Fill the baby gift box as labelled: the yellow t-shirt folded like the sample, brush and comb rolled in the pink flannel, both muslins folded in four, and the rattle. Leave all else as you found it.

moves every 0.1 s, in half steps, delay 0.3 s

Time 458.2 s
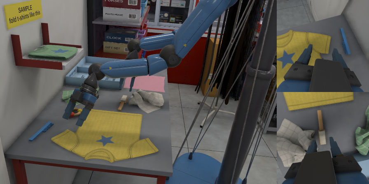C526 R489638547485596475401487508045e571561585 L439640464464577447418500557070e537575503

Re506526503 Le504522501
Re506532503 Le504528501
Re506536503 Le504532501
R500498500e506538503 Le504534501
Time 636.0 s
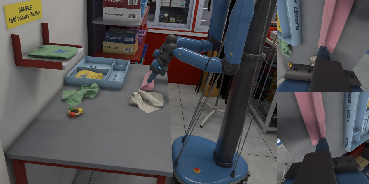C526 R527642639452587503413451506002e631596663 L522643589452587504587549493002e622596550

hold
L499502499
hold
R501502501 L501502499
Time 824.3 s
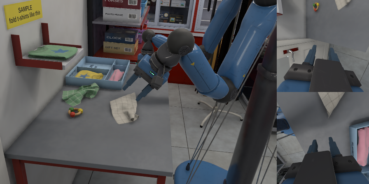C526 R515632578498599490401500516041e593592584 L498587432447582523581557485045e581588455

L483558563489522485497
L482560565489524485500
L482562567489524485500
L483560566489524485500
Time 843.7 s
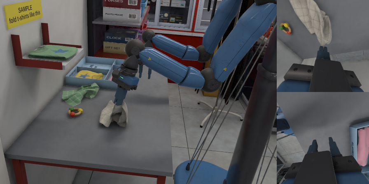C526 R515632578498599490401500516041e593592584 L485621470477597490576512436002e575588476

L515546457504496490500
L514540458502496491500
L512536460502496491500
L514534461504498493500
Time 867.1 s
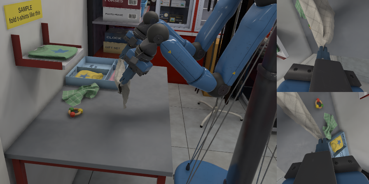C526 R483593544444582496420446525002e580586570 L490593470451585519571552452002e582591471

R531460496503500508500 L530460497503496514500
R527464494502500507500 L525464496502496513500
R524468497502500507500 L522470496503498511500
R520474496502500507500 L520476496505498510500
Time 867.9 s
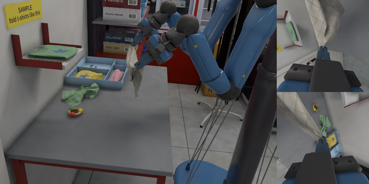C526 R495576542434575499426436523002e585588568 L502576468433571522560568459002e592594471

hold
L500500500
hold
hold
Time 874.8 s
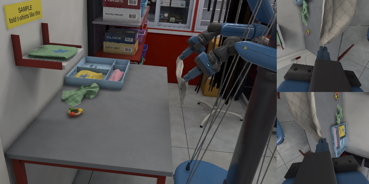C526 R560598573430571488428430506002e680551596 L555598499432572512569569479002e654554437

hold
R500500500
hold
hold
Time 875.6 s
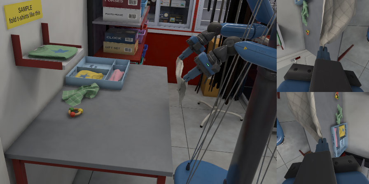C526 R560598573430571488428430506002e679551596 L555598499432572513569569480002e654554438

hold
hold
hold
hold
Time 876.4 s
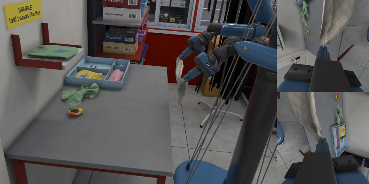C526 R560599573430571488428430506002e679551596 L555599499432572513569569480002e654554438

R500552500e500542500 L500552500e500540500
R500544500e500540500 L500546500e500540500
R500540500e500540500 L500540500e500540500
R500538500e501540499 L501536499e500538500
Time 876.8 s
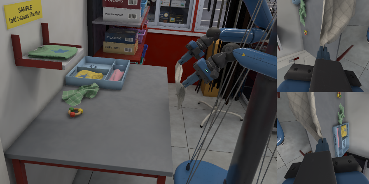C526 R560607573430571488428430506002e680557596 L555607499432572513569569480002e654560438

R500538500e501540499 L500538500e500540500
R500532500e501540499 L500532500e500540500
R500520500e501532499 L500518500e500532500
L500506500
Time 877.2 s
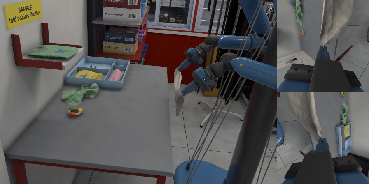C526 R560617573430571488428430506002e679568596 L555617499432572513569569480002e654571438

hold
hold
hold
hold
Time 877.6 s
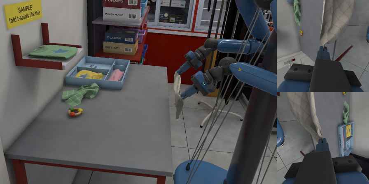C526 R560620573430571488428430506002e680572596 L555619499432572513569569480002e654575438

hold
R490510499500500497500 L490510499498502496500
R479520500497500494500 L477522498498502493500
R470528500497500492500 L469528499498502490500
R464530497497502489500 L466530499498504487500
R463530496497502489500 L464530497497506486500
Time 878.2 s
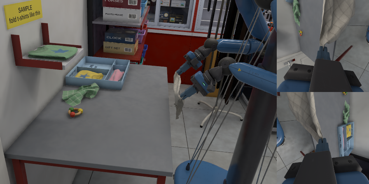C526 R560621573431571488428431506002e678573595 L554620499433573513570568479002e655576441

R462528498497502492500 L462528498497506486500
R460524496498502493500 L460524496498504487500
R457522496500502492500 L463522496498504487500
R455520497500502492500 L463520493497504486500
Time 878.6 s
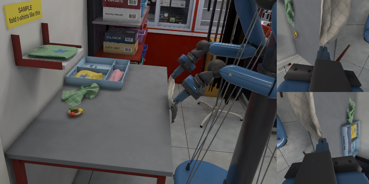C526 R552627573436576486423437508002e669581590 L547627498440579513575562475002e654583456

R453518495500504492500 L460518493497506486500
R450516495500504492500 L459516495497506486500
R446516494500504492500 L459516495497506486500
R444516493500504492500 L457516494497506486500
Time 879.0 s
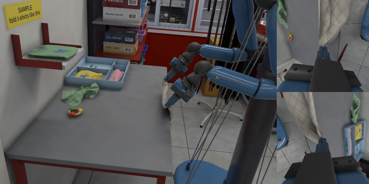C526 R543632572440579486420441510002e657588588 L538632497448585514580553472002e645589467

R444514493498504493500 L456514492497506486500
R444514493498504493500 L456512492497506486500
R444514493498504493500 L456512492498506487500
R443512491500504494500 L457514491497506489500
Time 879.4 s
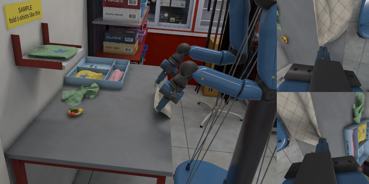C526 R531636571445583488417447513002e642593587 L528636496458590514583544466002e631594473

R442512493500504494500 L459512492497506489500
R443512491498504496500 L459512492497506489500
R444510493499504499500 L459512492495506490500
R443510491499504499500 L457512491495506490500
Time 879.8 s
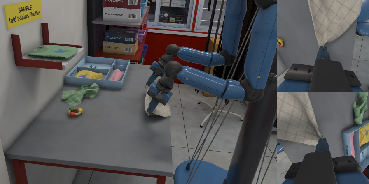C526 R518639569449585489414451516002e627596585 L518639494468594514585535461002e616596476

R441512490499504499500 L454512491495506490500
R439512490499504499500 L454512491494504492500
R436512487 L451512491495504493500
R434512486499502499500 L450512490495506493500
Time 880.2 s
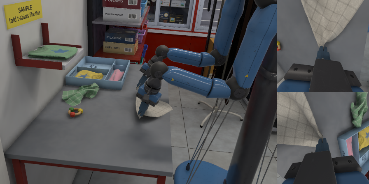C526 R505642567451586489414453520002e613596583 L509642493477596512586526456002e602595477

R433512488499504499500 L451510488495506493500
R434510486497504500500 L453510490495506493500
R437510486 L453510490495506493500
R440510489499502499500 L456510489495506493500
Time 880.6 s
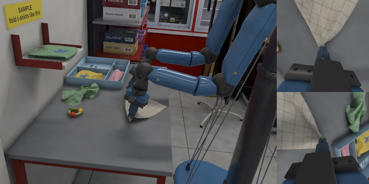C526 R488646564452587490414455522002e594592581 L497646490484598509585518451002e584592479

R443508489499504499500 L460510491495506493500
R450506490 L464508492496504496500
R457506491 L467506492496504496500
R464504492499502499500 L474504493
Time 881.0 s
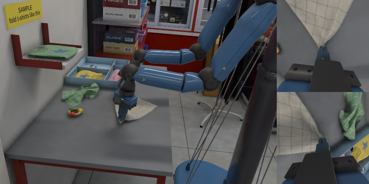C526 R476648562452587489414455525002e583588579 L487648488489599507584512447002e573588479

R474504493 L481502497499502499500
R487502496 L491502498499502499500
hold
hold
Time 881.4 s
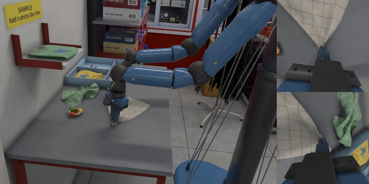C526 R465650560452587490414456527002e569581577 L480650486493600504583508444002e562582479

R501498501
hold
hold
R500500500500500500510
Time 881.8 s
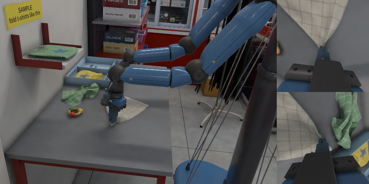C526 R464650559452587490414456527002e569580577 L479650486494600504582507444002e562581479

R500500500500500500509
hold
R500498500
hold
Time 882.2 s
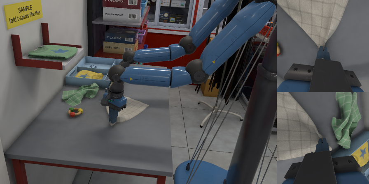C526 R464650559452587490414456527002e569580577 L479650486494600504582507444002e562581479

hold
R500498500500500500511
hold
hold
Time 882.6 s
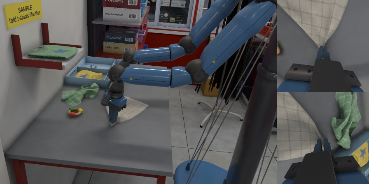C526 R464650559452587490414456527011e569580577 L479650486494600504582507444002e562581479

hold
hold
hold
R501500499500500500512
R501498499
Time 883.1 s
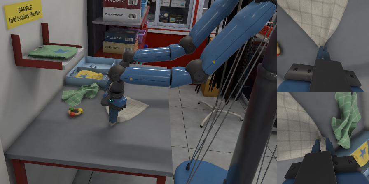C526 R464650559452587490414456527022e569580577 L479650486494600504582507444002e562581479

R501496501
R503488503
R504478504500500500504
R507468507
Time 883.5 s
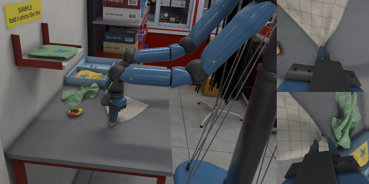C526 R464650559452587490414456527034e569580577 L479650486494600504582507444002e562581479

R510464507
R512468505
R513476504
R520488499500502497500
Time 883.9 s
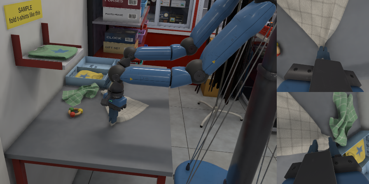C526 R465644560452587490414456527038e571582577 L479650486494600504582507444002e562581479

R527498492500504494500
R536502484502508489500
R547502478502510483500
R557502473500512479500
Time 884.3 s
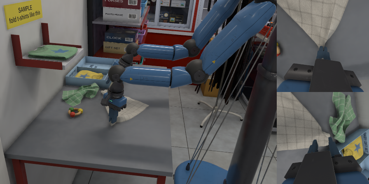C526 R469640561453588490414458528038e575584578 L479650486494600504582507444002e562581479

R562504467502514474500
R566504466501516472500
R568502464501516472500
R569504463501514472500
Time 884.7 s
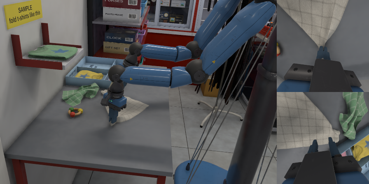C526 R482641554468595495411472536038e579586575 L479650486494600504582507444002e562581479

R568504464503514473500
R562502467500514476500
R555502469500512479500
R545502474501508484500
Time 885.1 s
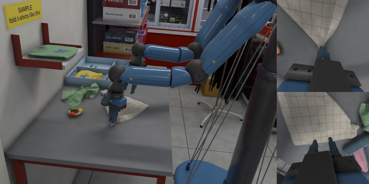C526 R497642546487599499412489546038e580586571 L479650486494600504582507444002e562581479

R536502481501504490500
R529508486
R522514490
R518520492
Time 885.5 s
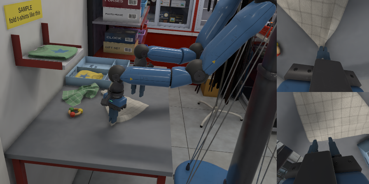C526 R507642541499600500415499552038e582587569 L479650486494600504582507444002e562581479

R517526491
R514530491
R513530495
R511524497
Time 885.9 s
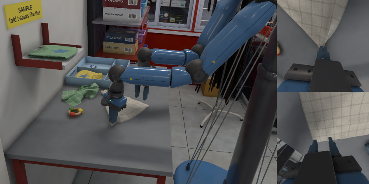C526 R511646539500600500414500552038e585588569 L479650486494600504582507444002e562581479

R508518497
hold
R501502499
hold
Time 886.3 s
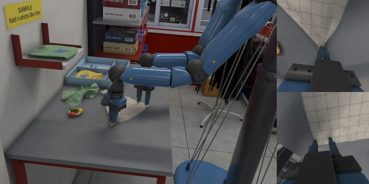C526 R514652537500600500414500552038e587588570 L479650486494600504582507444002e562581479

hold
R503502500
R504508501
R504510501
R503508500
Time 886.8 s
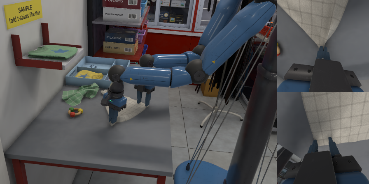C526 R514653537500600500414500552038e587589569 L479650486494600504582507444002e562581479

hold
R500502500500500500503
R500502500500500500497
hold
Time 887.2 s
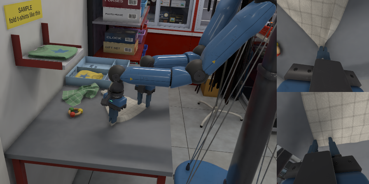C526 R515654537500600500414500552038e587589570 L479650486494600504582507444002e562581479

hold
hold
hold
hold
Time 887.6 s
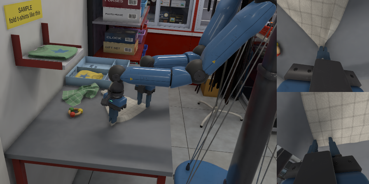C526 R514654537500600500414500552035e587589570 L479650486494600504582507444002e562581479

R499502501500500500497
R499502501500500500508
R499502501500502500497
hold
R501502501500500500500
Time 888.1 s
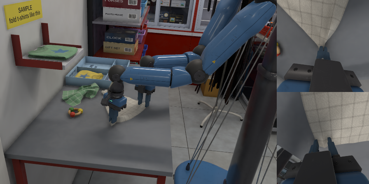C526 R514654537500600500414500552033e587589570 L479650486494600504582507444002e562581479

R501502501500500500507
hold
hold
R500502500500500500497
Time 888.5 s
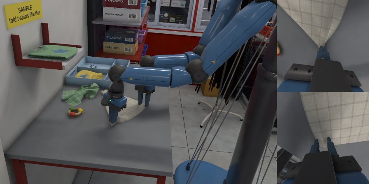C526 R514654537500600500415500552030e587589570 L479650486494600504582507444002e562581479

hold
hold
R500502500500500500507
hold
hold
R499502501500500500496
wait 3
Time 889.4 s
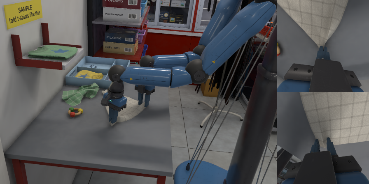C526 R514654537500600500415500552027e587589570 L479650486494600504582507444002e562581479

hold
hold
R501502501500500500494
hold
hold
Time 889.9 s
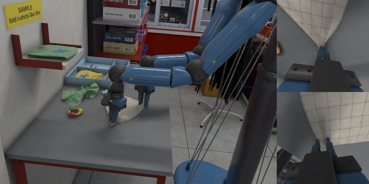C526 R514654537500600500415500552023e587589570 L479650486494600504582507444002e562581479

hold
R500502500500500500496
hold
hold
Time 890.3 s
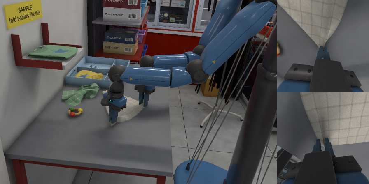C526 R514654537500600500415500552017e587589570 L479650486494600504582507444002e562581479

hold
R499502501500500500493
R499502501500500500493
R501502501500500500495
hold
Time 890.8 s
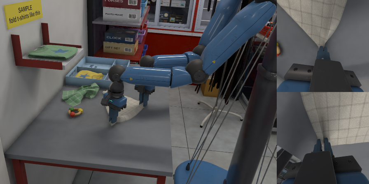C526 R514654537499600500415500552003e587589570 L479650486494600504582507444002e562581479

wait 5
R499502501
hold
hold
R501502501
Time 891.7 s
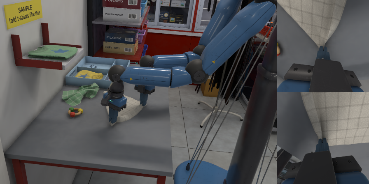C526 R514654537499600500415500552002e587589570 L479650486494600504582507444002e562581479

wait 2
R500492503 L499492501
R499482504501500501500 L499486501
R496472504503500503500 L499482501500498500500
R496468504503502503500 L499478501
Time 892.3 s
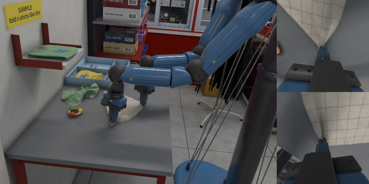C526 R514654538499600500415500552002e587589570 L479650486494600504582507444002e562581479

R496464504502502504500 L500476503500498500500
R496462504502502504500 L500474503500498500500
R495462506504502504500 L501472501500498500500
R495460506504500504500 L500468500500496500500
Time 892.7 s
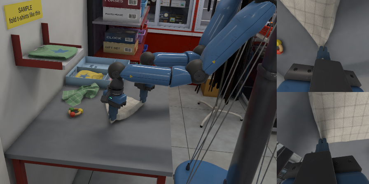C526 R513648539497600501415497553002e588589570 L478645487494600504583507445002e562581480

R493458507505498507500 L501466501501494501500
R491456510505494510500 L506462503503492503500
R489452512506490511500 L509456502506490508500
R487448515508488515500 L511450502508488512500
